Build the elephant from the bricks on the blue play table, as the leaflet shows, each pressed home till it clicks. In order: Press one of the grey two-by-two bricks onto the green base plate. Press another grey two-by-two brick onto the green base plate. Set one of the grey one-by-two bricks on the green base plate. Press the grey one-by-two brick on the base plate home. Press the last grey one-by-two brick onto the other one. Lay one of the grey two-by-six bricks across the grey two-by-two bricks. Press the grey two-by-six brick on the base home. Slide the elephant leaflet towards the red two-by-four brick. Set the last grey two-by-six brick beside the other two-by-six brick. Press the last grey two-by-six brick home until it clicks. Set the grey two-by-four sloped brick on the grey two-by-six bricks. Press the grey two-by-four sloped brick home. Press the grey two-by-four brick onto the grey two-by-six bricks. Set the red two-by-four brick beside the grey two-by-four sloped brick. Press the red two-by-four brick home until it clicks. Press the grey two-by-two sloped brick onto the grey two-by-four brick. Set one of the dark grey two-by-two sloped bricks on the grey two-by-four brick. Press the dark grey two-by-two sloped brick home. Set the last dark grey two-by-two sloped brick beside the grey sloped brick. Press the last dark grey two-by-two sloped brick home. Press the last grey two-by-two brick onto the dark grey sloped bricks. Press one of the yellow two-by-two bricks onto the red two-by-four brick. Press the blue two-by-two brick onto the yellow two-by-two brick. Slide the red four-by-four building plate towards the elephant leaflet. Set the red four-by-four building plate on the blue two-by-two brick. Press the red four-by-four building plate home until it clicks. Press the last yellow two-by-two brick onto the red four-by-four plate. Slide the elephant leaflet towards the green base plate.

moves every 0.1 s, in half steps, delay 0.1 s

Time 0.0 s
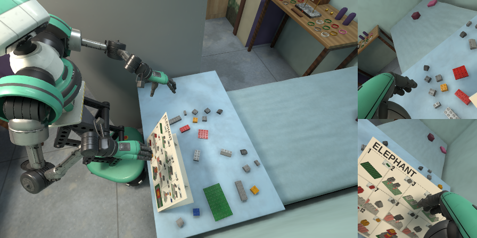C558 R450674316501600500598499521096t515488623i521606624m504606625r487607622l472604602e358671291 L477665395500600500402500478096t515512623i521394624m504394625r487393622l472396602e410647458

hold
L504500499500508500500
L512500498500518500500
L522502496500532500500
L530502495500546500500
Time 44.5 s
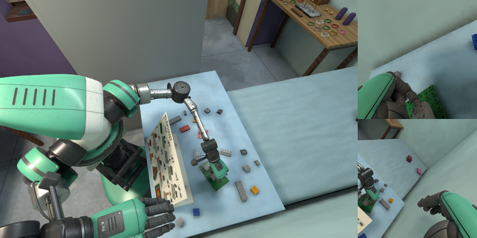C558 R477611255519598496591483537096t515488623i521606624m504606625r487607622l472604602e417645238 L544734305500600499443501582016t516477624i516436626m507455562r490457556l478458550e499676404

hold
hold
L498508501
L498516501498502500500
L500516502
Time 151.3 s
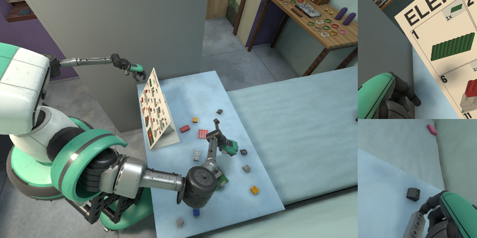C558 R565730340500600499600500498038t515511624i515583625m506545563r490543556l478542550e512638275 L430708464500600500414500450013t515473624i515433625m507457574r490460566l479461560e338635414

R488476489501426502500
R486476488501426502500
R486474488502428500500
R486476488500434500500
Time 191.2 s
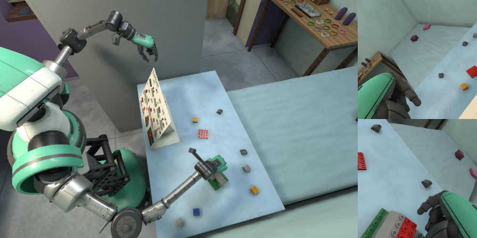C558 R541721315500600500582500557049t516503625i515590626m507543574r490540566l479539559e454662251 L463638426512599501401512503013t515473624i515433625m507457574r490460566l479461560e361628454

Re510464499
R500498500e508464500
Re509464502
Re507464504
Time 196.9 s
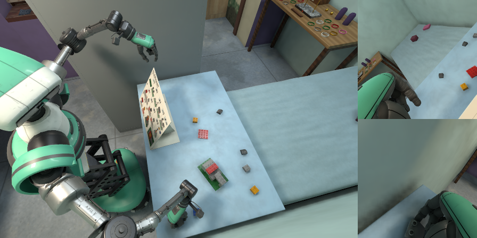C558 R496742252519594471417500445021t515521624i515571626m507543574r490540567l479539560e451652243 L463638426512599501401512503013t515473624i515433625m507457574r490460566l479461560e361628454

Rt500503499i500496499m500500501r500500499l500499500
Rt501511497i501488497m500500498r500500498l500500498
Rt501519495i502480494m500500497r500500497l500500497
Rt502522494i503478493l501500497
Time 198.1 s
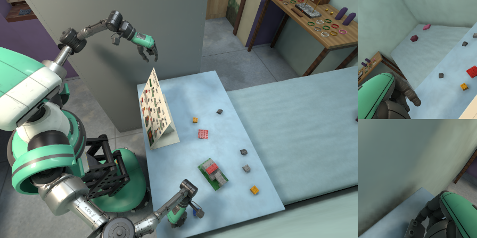C558 R496738252519594472417500445014t515526624i515567625m507544566r490540558l479540553e450650241 L463638426512599501401512503013t515473624i515433625m507457574r490460566l479461560e361628454

R478432573m500501498r499501499l500501499
R474448589
R476482582e525498534
R481516562r500501499
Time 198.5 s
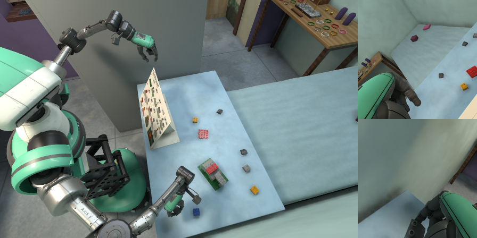C558 R493725263520594472417501445015t515526624i515567625m507544564r490541557l478541552e451647242 L463637426512599501401512503013t515473624i515433625m507457574r490460566l479461560e361628454

R489536533
R495540512
R500526500
R500510500500500500500
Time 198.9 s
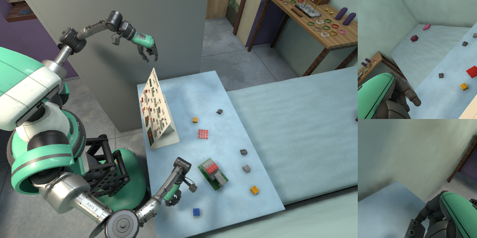C558 R489729274519594471417500445015t515526624i515567625m507545563r490542556l478541551e455649247 L463638426512599501401512504013t515473624i515433625m507457574r490460566l479461560e361628454

hold
hold
hold
B503498507
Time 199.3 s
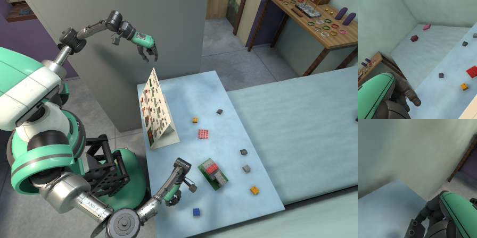C558 R489731274519594471417500445015t515526624i515567625m507545563r490542556l478541551e455650248 L463638426512599501401512503013t515473624i515433625m507457574r490460566l479461560e361628454

B508496520
B513494536
Rt501522493r500501499 B518492549
R502500501 B523490561
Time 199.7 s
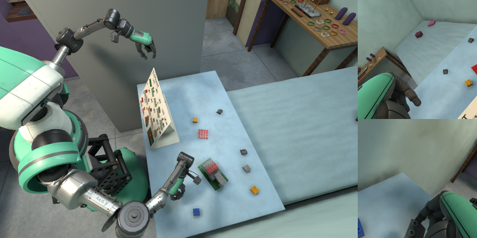C558 R497731283521594473421500439015t515526624i515567625m507545563r490542556l478541551e462650253 L459637433512599502401512497013t515473624i515433625m507457574r490460566l479461560e357628454

B527489569
B528488575
B529488577
B529488577
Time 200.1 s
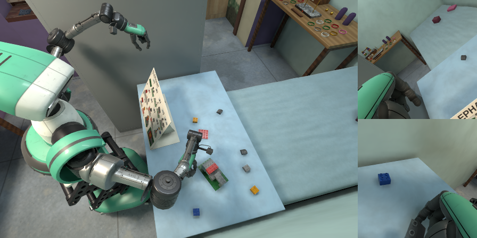C558 R515731314526594477434500425015t514526624i515567625m507545563r490543556l478541551e485650275 L449638454511599504403512477013t515473624i515433625m507457574r490460566l479461560e345628453

B527489573
B524489566
B521491556
B516493544
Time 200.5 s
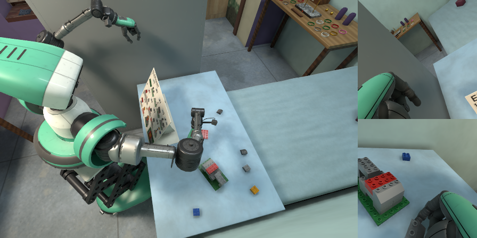C558 R526731344530594482449500414015t514526624i515567625m507545563r490543556l478541551e506650305 L435638470510599506409512460013t515473624i515433625m507457574r490460566l479461560e331628449

B511495529
B505497514
hold
hold
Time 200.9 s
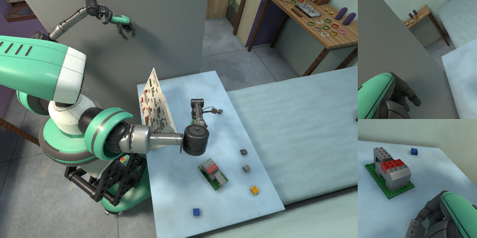C558 R529731360531594485457500410015t514526624i515567625m507545563r490543556l478541551e513650319 L427638477510599507413512452013t515473624i515433625m507457574r490460566l479461560e326628447

hold
hold
hold
R503496495500512500500
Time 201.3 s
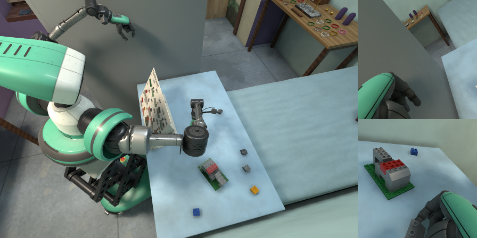C558 R529731360531594485457500410015t514526624i515567625m507545563r490543556l478541551e513650319 L427637476510599507413512452013t515473624i515433625m507457574r490460566l479461560e326628447

R506492485500528500500
R510486476500546500500
R514484471500558500500
R517482467500566500500
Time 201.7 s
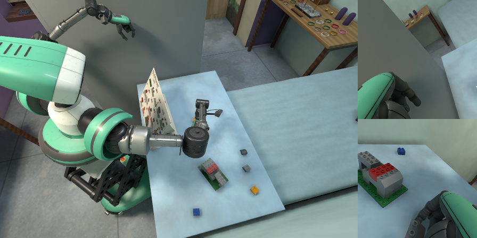C558 R530729356527594478438500422015t514526624i515567625m507545563r490543556l478541551e513650318 L427638476510599507413512452013t515473624i515433625m507457574r490460566l479461560e326628447

R520482464500570500500
R520480462500572500500
R520480462500572500500
R518482461500572500500
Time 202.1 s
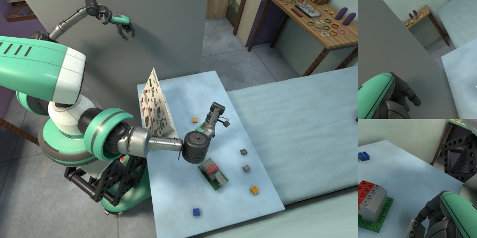C558 R533725348513594468408500461015t514526624i515567625m507545563r490543556l478541551e512649312 L427638476510599507413512452013t515473624i515433625m507457574r490460566l479461560e326628447

R518482461500572500500
R519482459500572500500
R519482459500572500500
R521484458500572500500
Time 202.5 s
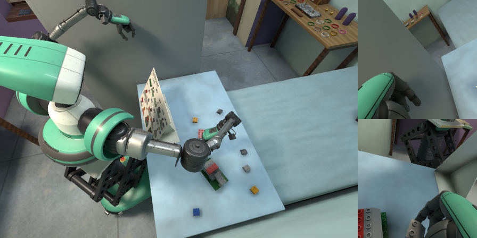C558 R536721340496594465401500512015t514526624i515567625m507545563r490543556l478541551e511648304 L427638476510599507413512452013t515473624i515433625m507457574r490460566l479461560e326628447

R519484457502572501500
R520486456502570501500
R520486456501570498500
R520488456500572500500
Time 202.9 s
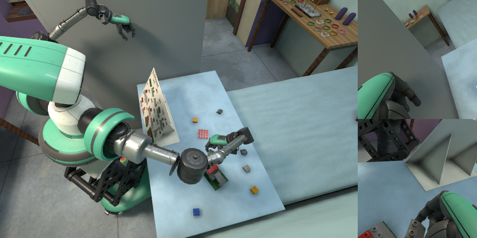C558 R540718332479594473419499559015t514526624i515567625m507545563r490543556l478541551e508646293 L427638476510599507413512452013t515473624i515433625m507457574r490460566l479461560e326628447

R518490455500572500500
R518492453500572500500e465482437 Le501500498
R516492453501572498500e460482432
R516494453501572498500e455482435
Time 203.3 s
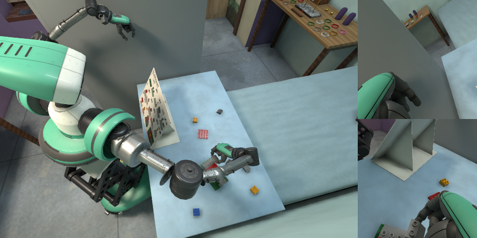C558 R543717323468594486459500591015t514526624i515567625m507545563r490543556l478541551e503641282 L427638476510599507413512452013t515473624i515433625m507457574r490460566l479461560e326628447

R516494453502572499500e454482438
R515500450500570500500
R516498453501572498500
R516498453501572498500e436492442
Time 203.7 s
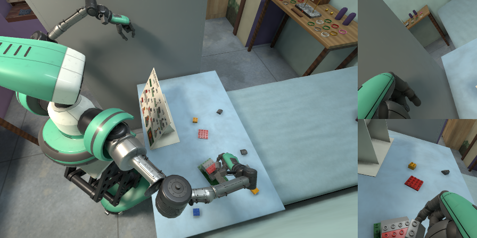C558 R546716314466594504509499600015t514526624i515567625m507545563r490543556l478541551e493638269 L427638476510599507413512452013t515473624i515433625m507457574r490460566l479461560e326627447

R515500452501572498500e432504443
R514500454501570498500e425516445
R514502454501570498500e431508455
R512504460501564498500e446492469
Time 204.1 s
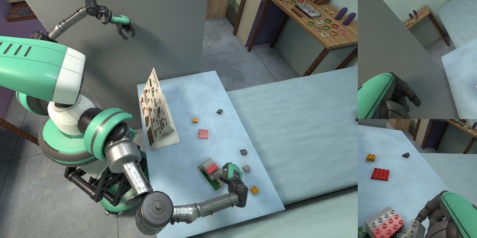C558 R549716305473594520557499582015t514526624i515567625m507545563r490543556l478541551e479638258 L427637476510599507413512452013t515473624i515433625m507457574r490460566l479461560e326627447

R509504465500554500500e458484479
R507508475500536500500
R505514483498522499500
R502514492498510499500
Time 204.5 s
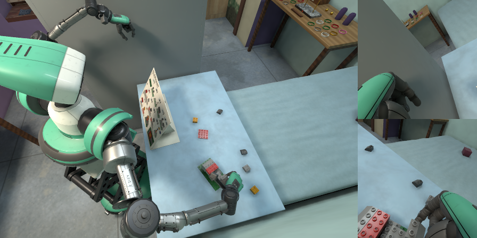C558 R552718299481594528581499559015t514526624i515567625m507545563r490543556l478541551e470637253 L427637476510599507413512452013t515473624i515433625m507457574r490460566l479461560e326627447

hold
hold
R500498500
R500500500
R500506500
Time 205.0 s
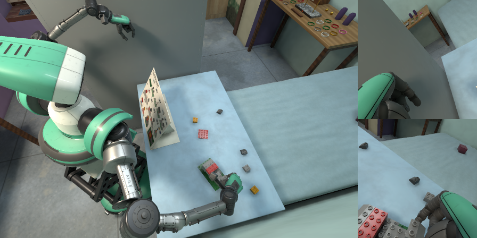C558 R552719298482594528583499556015t514526624i515567625m507545563r490543556l478541551e470636253 L427638476510599507413512452013t515473624i515433625m507457574r490460566l479461560e326627447

R498512501502502501500
R498514501
R496516501502502501500
R498516501500502500500
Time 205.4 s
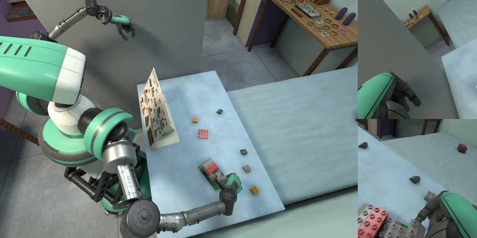C558 R551721299482594529583499556015t514526624i515567625m507545563r490543556l478541551e470638253 L427638476510599507413512452013t515473624i515433625m507457574r490460566l479461560e326627447

R498516501500502500500
R498510501
R498506499
R498506499
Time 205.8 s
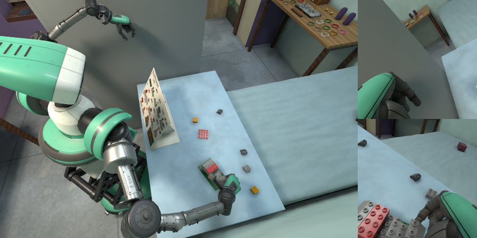C558 R551724299482594529584499555015t514526624i515567625m507545563r490543556l478541551e470639253 L427638476510599507413512452013t515473624i515433625m507457574r490460566l479461560e326627447

R500506500
R500506500
hold
R500502500
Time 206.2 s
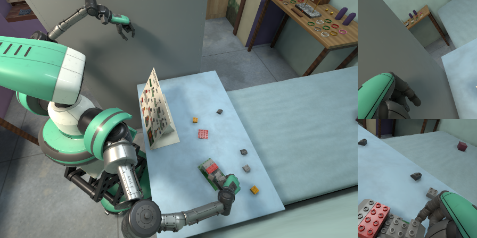C558 R551725299482594529584499555015t514526624i515567625m507545563r490543556l478541551e470640253 L427638476510599507413512452013t515473624i515433625m507457574r490460566l479461560e326627447

hold
hold
R500508500502500501500
R500514500
R501518498
